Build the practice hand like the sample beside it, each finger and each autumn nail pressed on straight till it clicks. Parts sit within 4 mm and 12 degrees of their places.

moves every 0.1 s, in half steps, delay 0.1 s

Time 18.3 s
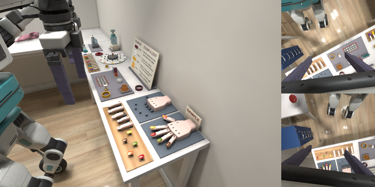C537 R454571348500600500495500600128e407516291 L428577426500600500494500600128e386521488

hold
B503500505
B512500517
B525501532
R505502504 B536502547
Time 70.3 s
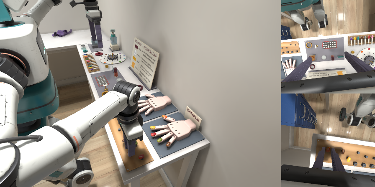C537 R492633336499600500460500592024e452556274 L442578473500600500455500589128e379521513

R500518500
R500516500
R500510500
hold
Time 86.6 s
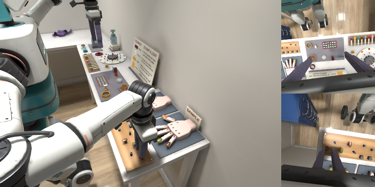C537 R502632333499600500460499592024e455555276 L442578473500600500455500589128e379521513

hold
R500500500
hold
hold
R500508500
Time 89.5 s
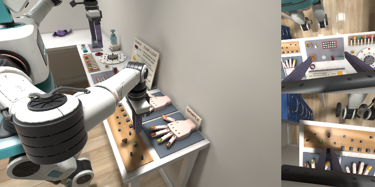C537 R499629360500600499464501593013e471547292 L442577473500600500455500589128e379522512

R486502594500504500500
R486500594502504499500
R486500594503504501500e533486583
R488500593503504501500
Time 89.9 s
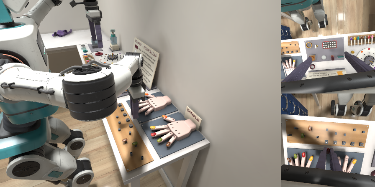C537 R496629380500600499467501594013e481544309 L442578473500600500455500589128e379522512

R490504589
R498514571500502500500
R508522549
R510520524502500499500
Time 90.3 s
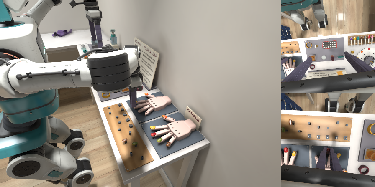C537 R494630399499600499469501595013e486544328 L442578473500600500455500589128e379521512

R509514507
R505506501
hold
hold
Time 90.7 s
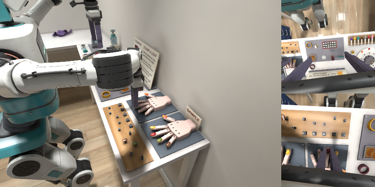C537 R496634402500600500469500595013e487545331 L442578473500600500455500589128e379521512

hold
R499502498
R499504498
R499506498
R500508500
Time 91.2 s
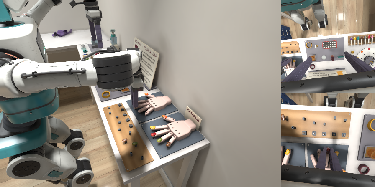C537 R495634402500600500469500595013e487546331 L442578473500600500455500589128e379521513

R500510500
R500512500
R500516500
R500518500
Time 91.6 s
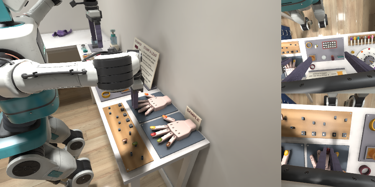C537 R495636402500600500469500595013e487546331 L442578473500600500455500589128e379521513

R500518500
hold
R500508500
R500500500
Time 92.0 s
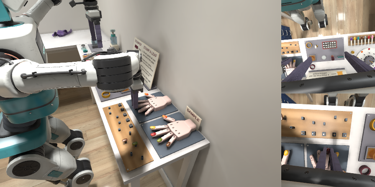C537 R495636402501600500469500595013e487547331 L441577473500600500455500589128e379521513

R500498500
hold
hold
hold
hold
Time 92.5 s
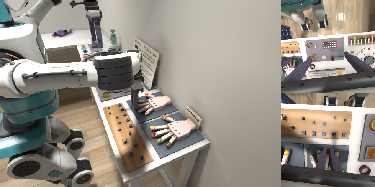C537 R495636402500600500469500595013e487547331 L442578473500600500455500589128e379521513

hold
R500498500500500500511
hold
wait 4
R500494500
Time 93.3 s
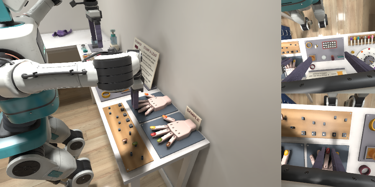C537 R495636402500600500469500595024e487547331 L442578473500600500455500589128e379521512

R500480500
R500470484
R500468456500496500500e490478455
R501476432500494500500
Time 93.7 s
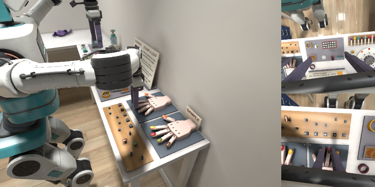C537 R495631400500600500469500595024e486545329 L442578473500600500455500589128e379521512

R501490416500496500500
R502498408500496500500
R501500407498494501500
R501502407498494501500
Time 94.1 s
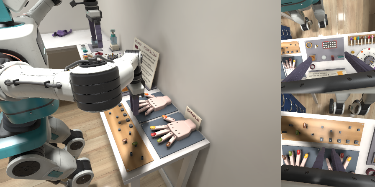C537 R496629381500600501465500594024e482544312 L442578473500600500455500589128e379521513

R502502406498494501500
R502500406498494501500
R502500408500496500500
R501508416500496500500
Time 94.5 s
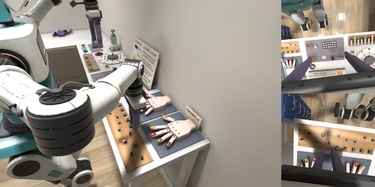C537 R496629361500600501461499592024e472548293 L442578473500600500455500589128e379521512

R500518430
R501522451
R500518472
R500512488
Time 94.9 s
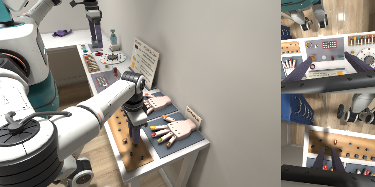C537 R496632347500600501459499591024e462552281 L442578473500600500455500589128e379521512

hold
hold
hold
hold
R500506500
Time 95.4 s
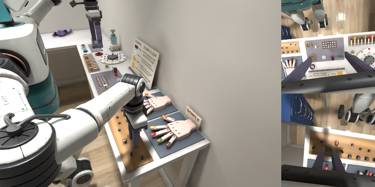C537 R496633346500600500460500591024e461553281 L442578473500600500455500589128e379521512

R501514502
R501518502
R502518499e503492505
Re504496502
